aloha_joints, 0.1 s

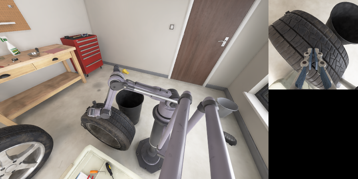R joints -23 70 158 -34 85 -112, 530 81 685, 29 -48 -83, -71 -69 15, 6. Camera 36 403 1396, 33 -69 -64, -90 -43 0
[-0.402, 1.217, 2.760, -0.594, 1.489, -1.957, 0.05]

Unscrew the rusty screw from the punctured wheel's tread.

[-0.395, 1.240, 2.770, -0.575, 1.479, -1.969, 0.00]
